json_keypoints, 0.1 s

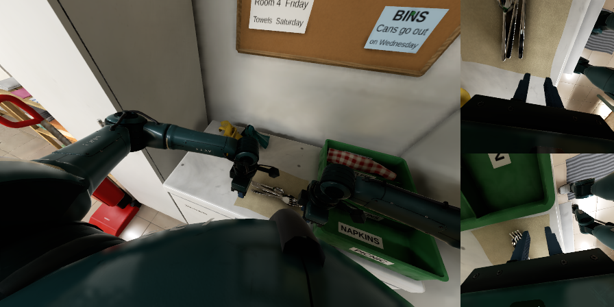R 355 -144 67, 1 -1 -100, -99 10 -1, 31. L 380 66 63, 0 -1 -100, -100 9 0, 29. Base. Camera 103 24 581, 62 20 -75, 31 -95 0
{"right": {"points": [353.0, -143.3, 187.4, 379.8, -146.6, 67.8, 329.3, -141.3, 67.1]}, "left": {"points": [380.1, 66.9, 183.3, 355.2, 67.9, 63.4, 404.1, 63.2, 63.3]}, "base": [0.0, 0.0, 0.000]}

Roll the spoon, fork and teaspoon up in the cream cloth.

{"right": {"points": [349.7, -145.3, 176.4, 376.3, -148.8, 56.7, 325.8, -143.5, 56.1]}, "left": {"points": [374.5, 66.2, 171.3, 349.2, 67.0, 51.5, 398.1, 62.3, 51.2]}, "base": [0.0, -0.1, 0.000]}
